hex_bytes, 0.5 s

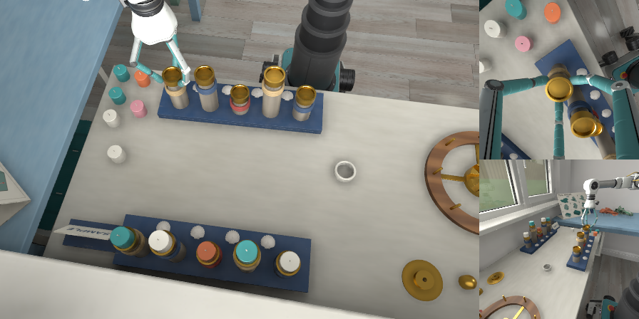R -173 648 482, 0 100 0, 95 0 32, 40, tips 0 -26 199, 22 13 198, -24 13 199. Base. Camera 779, -2 92 38, 100 3 0

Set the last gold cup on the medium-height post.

800808829800800800DB2800800800800800800800800800800800800
